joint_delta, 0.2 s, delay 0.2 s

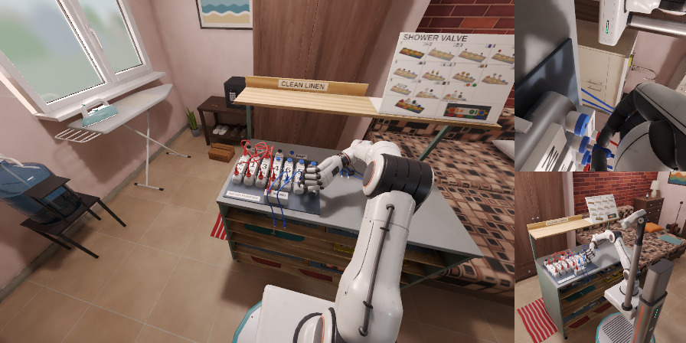R joints 10 46 75 -6 139 96, 615 117 957, 16 87 -47, -99 17 -3, 0, tips 25 52 154, 26 79 156, 9 64 89, -14 61 79, -32 60 72. Torso joints 470. Base. Head 14 43. Camera 22 176 1541, 71 17 -69, 23 -97 0

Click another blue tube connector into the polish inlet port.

R519542488481583402501t504518490i504482489m500500499r500501499l501500500 B500500500
